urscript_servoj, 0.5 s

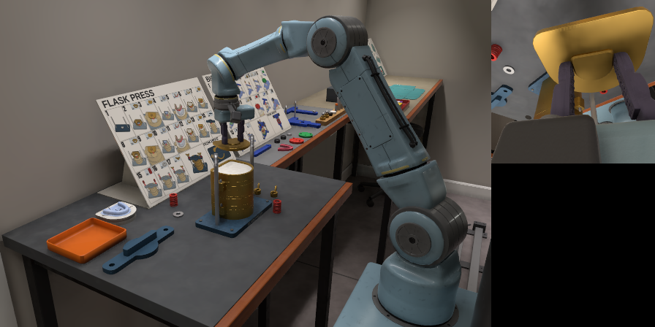R joints 16 30 4 81 -25 82 -5, 598 -125 144, 0 0 -100, -49 -87 0, 38. Torso joints 423. Camera 4 786 483, 47 -81 -35, -86 -51 0
servoj([0.2729, 0.5229, 0.0678, 1.4150, -0.4409, 1.4251, -0.0925])
rq_move(122)
set_torso([0.423])

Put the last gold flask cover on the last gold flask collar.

servoj([0.1657, 0.3252, 0.2079, 1.6428, -0.4702, 1.3997, -0.3274])
rq_move(255)
